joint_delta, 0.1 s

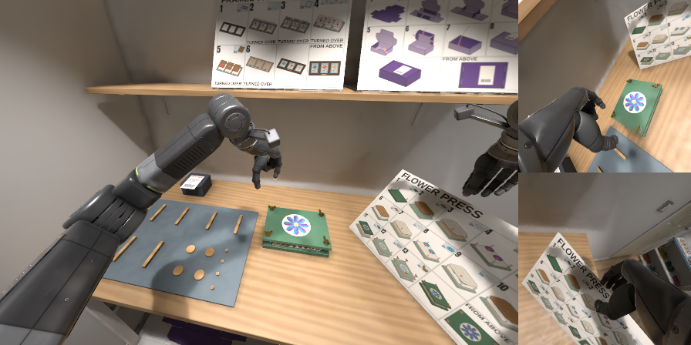R joints 90 69 -53 81 58 -110 56, 460 -546 315, -9 17 -98, 54 -82 -19, 31, tips 14 24 124, 21 70 125, 4 70 125, -12 71 122, -28 73 109. L joints 87 15 -55 87 68 -89 20, 518 -25 308, 0 0 -100, -71 70 0, 40, tips 15 -9 124, 15 -84 125, 6 -44 74, -10 -40 66, -21 -39 60. Torso joints 295. Base. Head 0 30. Camera 103 -3 589, 85 0 -53, 0 -100 0

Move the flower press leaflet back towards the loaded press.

R502495494453467493520501t500501500i500501500m500500500r500500500 Lt500500500i500501500m500500500r500500500l500500500 B500500500
